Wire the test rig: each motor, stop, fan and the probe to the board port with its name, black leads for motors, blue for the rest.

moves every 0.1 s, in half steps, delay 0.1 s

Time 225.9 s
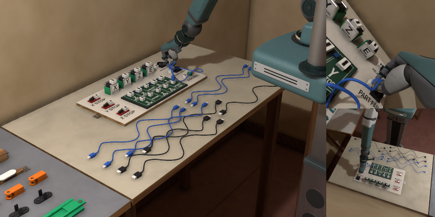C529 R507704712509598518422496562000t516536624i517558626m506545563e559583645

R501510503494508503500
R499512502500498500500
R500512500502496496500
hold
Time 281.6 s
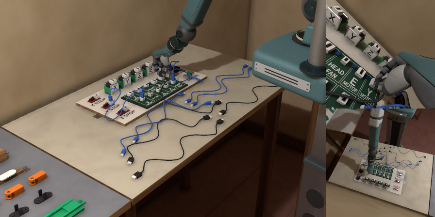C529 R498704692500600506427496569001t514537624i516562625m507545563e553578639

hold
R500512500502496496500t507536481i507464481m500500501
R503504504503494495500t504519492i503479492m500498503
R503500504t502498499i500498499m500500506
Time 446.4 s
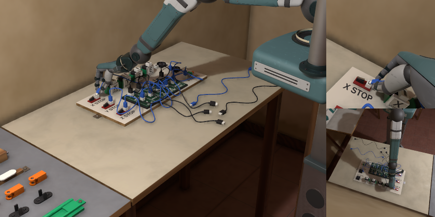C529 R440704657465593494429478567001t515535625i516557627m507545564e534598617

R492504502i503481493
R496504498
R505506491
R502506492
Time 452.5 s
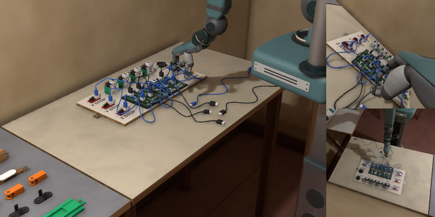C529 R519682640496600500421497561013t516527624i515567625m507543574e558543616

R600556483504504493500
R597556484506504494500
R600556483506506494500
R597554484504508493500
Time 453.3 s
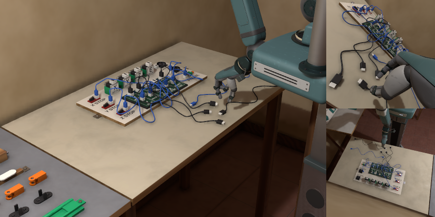C529 R556702632504600506425499567013t516527624i515567625m507543574e556567636

hold
hold
R492510498495506504500
R482522495493512510500
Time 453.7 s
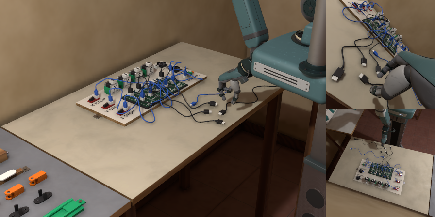C529 R558702632505600506426500567013t516527624i515567625m507543574e557568638

R480532494490512510500
R484538496494510508500
R492538498495506504500
R498532499
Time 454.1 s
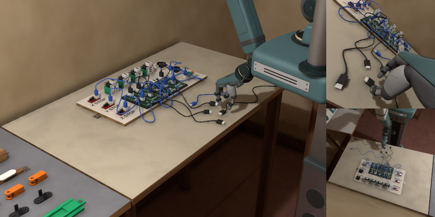C529 R554708631499600500431499573013t516527624i515567625m507543574e554575638

R500520500
R500512500
hold
Rt500501500i500499500
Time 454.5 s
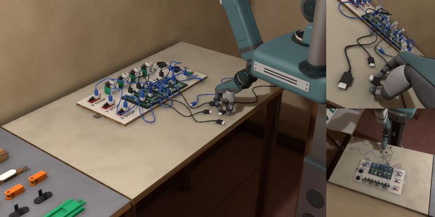C529 R554713631498600499432499573013t515527624i515567625m507543574e552580638

Rt500508498i501492498m500500498
Rt501515496i502486496m500500497
Rt501517495i502484495m500500497
Rt500494502i499506502m499500501
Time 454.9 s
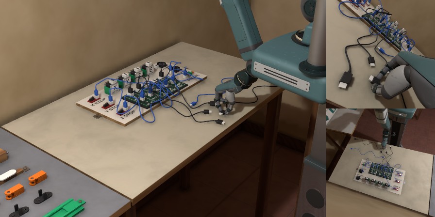C529 R554713631498600499432499573004t516533623i516561624m507543572e552580638

Rt500492502i499508502
Rt499491502i499509502
Rt499492502i499507502m500500501
Rt499502501i499499501
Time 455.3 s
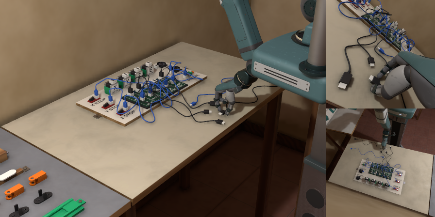C529 R554713631498600499432499573011t515529624i515566625m506544574e552580638

Rt500505500i500496500
Rt500506500i500493500
Rt500507499i501492499
Rt500507500i501493500
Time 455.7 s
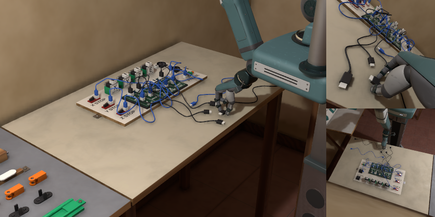C529 R554713631498600499432499573008t515530625i515563626m506543574e552580638

Rt500504500
Rt500505498i501493498
Rt501509497i502489496m500500497
Rt501513496i502486495
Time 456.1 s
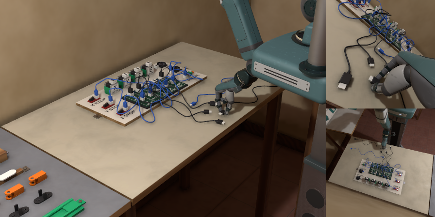C529 R554713631498600500432499573005t515532625i516561626m506543574e552580638

Rt501513496m500500497
Rm500500497
R500498500m500500497
R500490500
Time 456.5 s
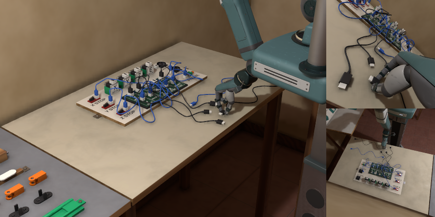C529 R554713631498600500432499573004t515533624i516560626m506544570e552580638

R500478500m500500497
R502468501
R502476501
R500490500m500500497
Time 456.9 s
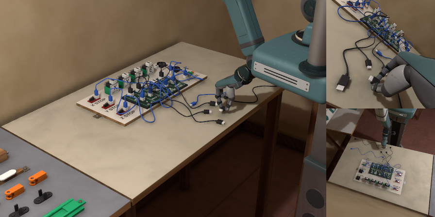C529 R554708631498600500432499573004t515533624i516560626m506544567e553575638

hold
hold
R484484514500504504500m500501498
R465466531498508508500
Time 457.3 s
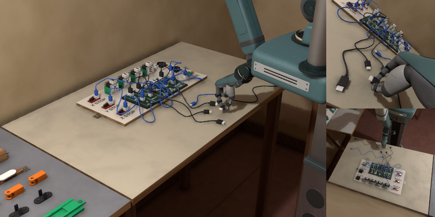C529 R554708631498600499432499573004t515533624i516560626m506544565e553574637

R446446546496514512500
R434436556492518514500
R430430560493518517500
R429432562493518517500
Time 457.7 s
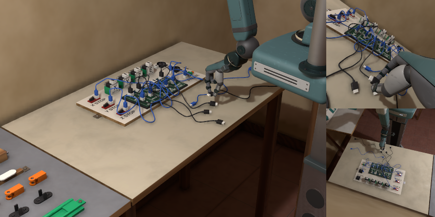C529 R542697641489599496440496580004t515533624i516560626m506545563e557561633

R426436563493518517500
R423442563492520519500
R421454567491520520500
R418468570491520520500
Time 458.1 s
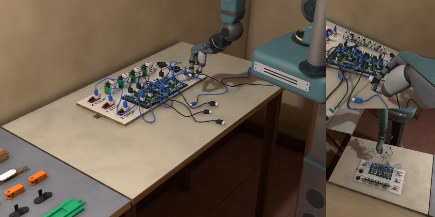C529 R526684653476597494452494588004t515533624i516560626m506545563e562548627

R414482572491520520500
R413490574490522522500
R412496576490522522500
R413500574490520522500
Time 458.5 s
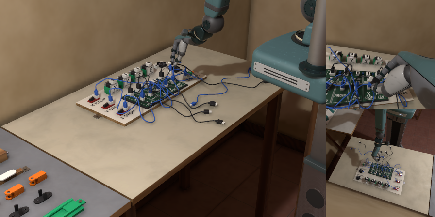C529 R508680668461592492467495594004t515533624i516560626m506545563e561550627

R417518571490520522500
R428542563491518520500
R451576546494512515500
R473596526498506508500
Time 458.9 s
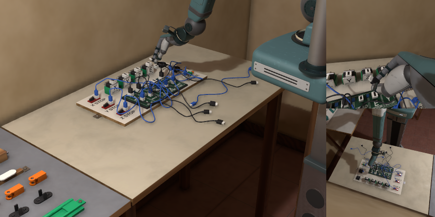C529 R491685681448585491480498598004t515533624i516560626m506545563e555561632

R492590511
R499568506501502503500
R499548502
R496534500500500500500
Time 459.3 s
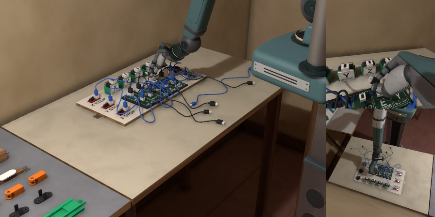C529 R488701684445583492482498598004t515533624i516560626m506545563e551578636

R494524499
R494520499
R498518499
R501520498500500500500
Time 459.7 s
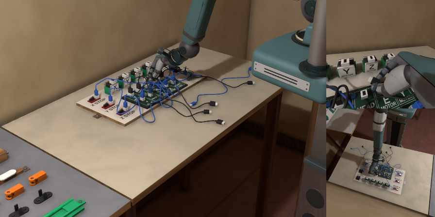C529 R487705684445583491481498598004t516533624i516560626m506545563e549583636

R501520498
R503516499
R503516499
hold
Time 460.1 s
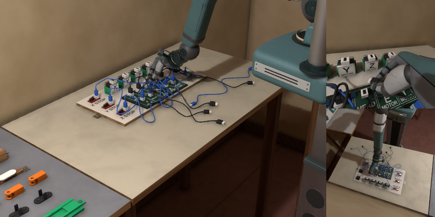C529 R487707684445583492481497598004t518534624i515560626m506545563e549585637

R503504499
R503494499500498496500t496511497m500500499
R508482498505492491500
R514474494512484486500
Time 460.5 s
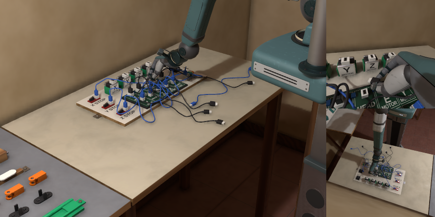C529 R487706684446584491480498598004t516533624i515560626m506545563e549584636

R514474494517480482500
R511478497518478480500t501513496
R506484501518478480500
R505490503517478482500
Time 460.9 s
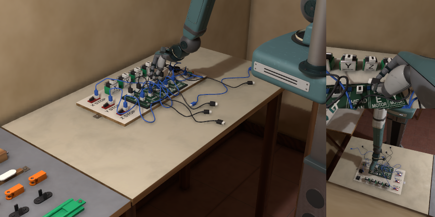C529 R490701683458591494466490593004t514533624i516560626m506545563e550578636

R504494505518476483500
R504496505518476483500
R503496504520476484500
R503498504520476484500
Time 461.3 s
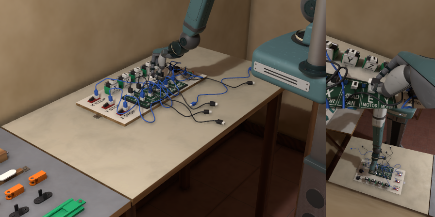C529 R491700684471596501450484585004t514533624i516560626m506545563e551576636

R504500505522478484500t502513496
R504500505521478486500
R505500503520480488500
R504500502517482489500
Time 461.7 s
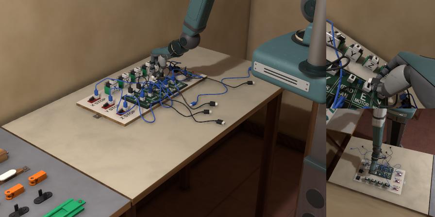C529 R492700685480597511435478573004t515533624i516560626m506545563e551576635

R502500501511490492500
R500500500504496497500
R500500500
hold
R502502501t502514496i502486495
R501508503
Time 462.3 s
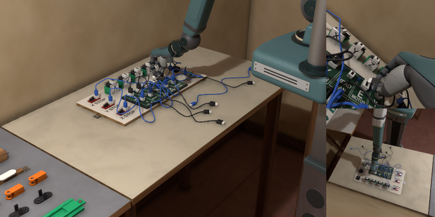C529 R493700686483597516429477567004t515533624i516560626m506545563e551576635

R502514505i503485495
R501514507t502515495
R502510505
R505506498500500500500
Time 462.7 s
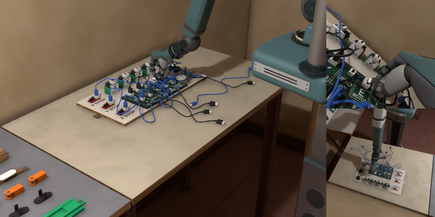C529 R493703687484597517430477567004t515533625i516559626m506545563e551578636

R509504491
R502502496
R492502502
R496502498
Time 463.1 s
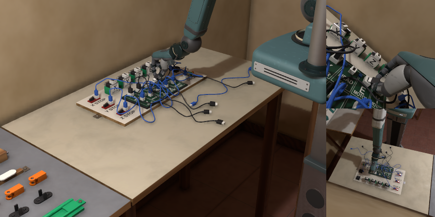C529 R494703686483597517430476567004t516534624i517560626m506545563e551578636

R504502493
R500502496
R494502503t503513496
R496502498
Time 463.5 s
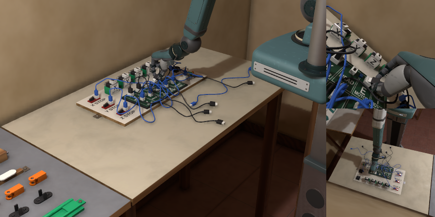C529 R494703686483597517430477567004t515534624i517560626m506545563e551578636

R505502491
R504502493
R499504497
R495504497494498494500
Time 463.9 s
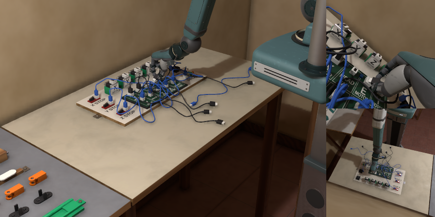C529 R494703686483597517430476567004t516534624i517560626m506545563e551578636

R491502495490498488500
R488500493487498486500
R487500491485498485500
R488502489486498484500
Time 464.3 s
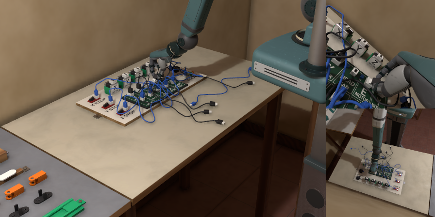C529 R492703685489599511428484567004t514534624i517560626m506545563e550577635

R488504489485498485500t506513496
R491506491484508496500
R496506491486518506500t503514496i502484494
R497508494495506502500
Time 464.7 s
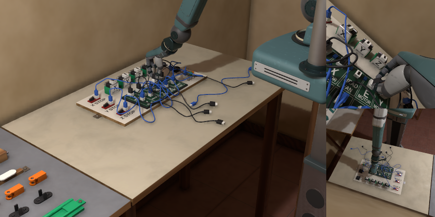C529 R491703683496600501428496569004t516534624i517560626m506545562e550576634

R496510498504490493500
R497510501505492496500
R499512502500502500500
hold
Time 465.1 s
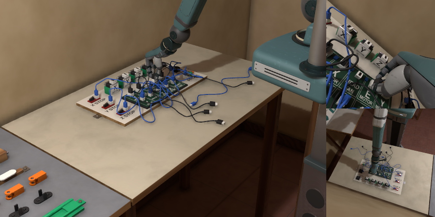C529 R490703683497600501428497569004t515533624i516559626m506545562e549577634

R499512502497502501500
hold
R498510499
hold
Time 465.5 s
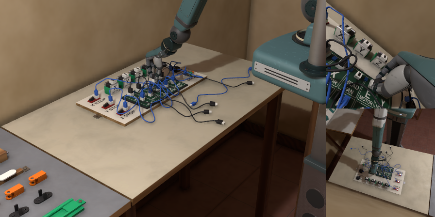C529 R490703684496600500429497571004t515533625i516559625m506545562e550577635

hold
hold
hold
hold
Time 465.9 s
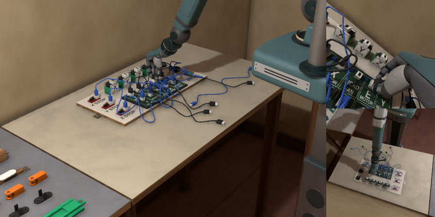C529 R490703684496600500429497571004t515533624i517559625m506545562e550577635

hold
hold
hold
hold
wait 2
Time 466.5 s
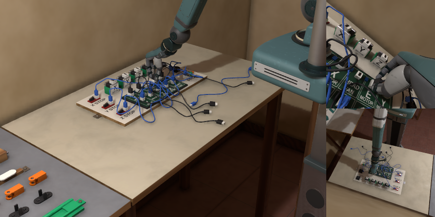C529 R490704684496600500429497571004t515533625i517559625m506545562e550577635

hold
R500500500502494496500
R500494500507490495500
R500492500509492500500
R502488501511498508500t501514496i501486496
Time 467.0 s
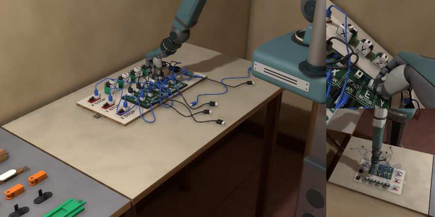C529 R490703684498600503426496567004t515533625i517559625m506545562e550577634

R507486504513500514500
R512484507516502517500
R514492508514502516500
R515498506513502514500
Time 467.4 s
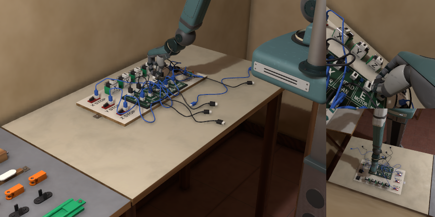C529 R492700685488599512428483567004t515533625i516559626m506545562e550575635

R509502505507502508500
hold
hold
hold
R497506494500498500500t502515495i503485494
